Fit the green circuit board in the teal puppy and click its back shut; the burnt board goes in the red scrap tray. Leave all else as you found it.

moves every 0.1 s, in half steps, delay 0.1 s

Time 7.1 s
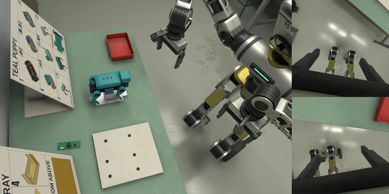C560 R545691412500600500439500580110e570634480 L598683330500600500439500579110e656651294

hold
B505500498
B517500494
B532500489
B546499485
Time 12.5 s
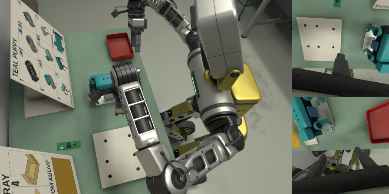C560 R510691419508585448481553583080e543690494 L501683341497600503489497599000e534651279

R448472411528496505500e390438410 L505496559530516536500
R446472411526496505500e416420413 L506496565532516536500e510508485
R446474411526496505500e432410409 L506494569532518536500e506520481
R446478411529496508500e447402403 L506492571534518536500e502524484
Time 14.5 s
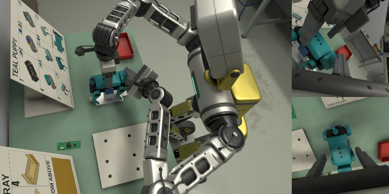C560 R485690379500600500470500596080e510651444 L503683385447538576554447565000e532672272

R500528500 L500514500
R500510500
hold
R500500500500500500471
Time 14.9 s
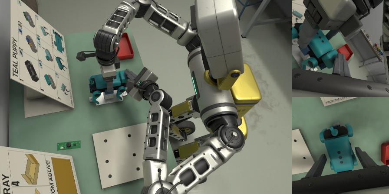C560 R485694379500600500470500595080e509653446 L503685385447537576555447565000e531675272

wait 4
R500500500500500500495
hold
hold
R500494500
R500488500
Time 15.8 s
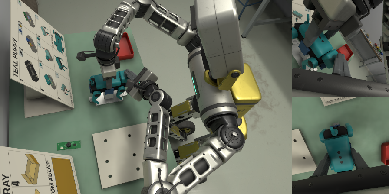C560 R485695379500600500470500596055e509653446 L503685385447537576555447565000e531675272

R500482500
R500486500
R498492500
hold
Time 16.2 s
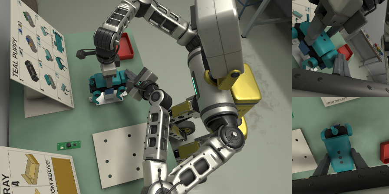C560 R485692379500600500470500596055e509652445 L503685385447537576555447565000e531675272

hold
hold
R496472514
R490448531e518468514 L498498498
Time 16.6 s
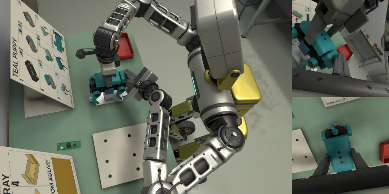C560 R485691379500600500470500595055e509652445 L503685385447537576555447565000e531675272

R481454560e526468537 L491472491497498496500
R474480583e523490557 L482448482495494491536
R471508593e518514567 L468456464488484480500
R471530589e515526562 L456484446482476468500
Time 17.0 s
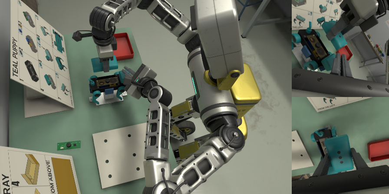C560 R481683393500600500470500596055e513648452 L500678382446542573550446568019e533670271

R477558572e511536556 L447510435478472461500
R483580556e508542549 L446528433477470459500
R487592543e507542541 L444544427476472461500
R487596539 L441552422478474463500
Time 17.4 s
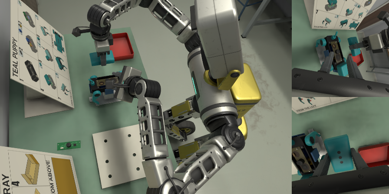C560 R476697407500600500470500595055e516655465 L489681369448567553519448584036e535661271

R488594533 L437558420482476468500
R490588529 L437560422483478470500
R496574520 L439560422483478470500
R499560508 L441562422481476470500
